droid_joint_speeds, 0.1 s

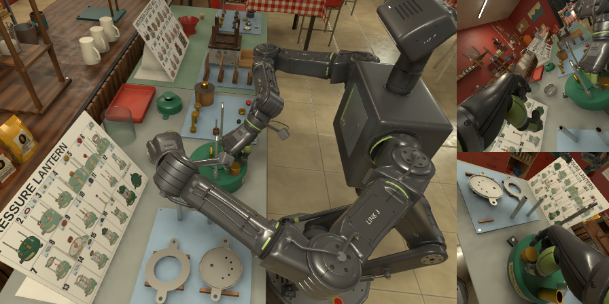R joints 82 22 -87 118 49 -75 64, 411 49 94, 2 1 -100, 81 58 2, 24, tips 10 19 124, 19 73 125, 7 45 70, -10 41 62, -21 40 56. L joints 92 53 -79 80 129 -59 -47, 563 192 246, 14 -35 -93, -37 85 -37, 28, tips 16 -17 107, 16 -76 108, 6 -44 74, -10 -40 66, -21 -39 59. Torso joints 344. Base. Camera 408 705 808, 3 -71 -71, -99 -9 5

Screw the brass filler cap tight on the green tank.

[0.00, 0.00, 0.00, 0.00, 0.00, 0.00, 0.00, 0.86, -0.038, 0.033, 0.001, 0.033, -0.029, 0.001, 0.000, 0.000, 0.000, 0.000, 0.000, 0.000, 0.000, 0.000, 0.000, 0.00, 0.00, 0.00, 0.00, 0.00, 0.00, 0.00, 0.71, 0.000, 0.000, 0.000, 0.000, 0.000, 0.000, 0.000, 0.000, 0.000, 0.000, 0.000, 0.000, 0.000, 0.000, 0.000, 0.000, 0.000, 0.000, 0.00]
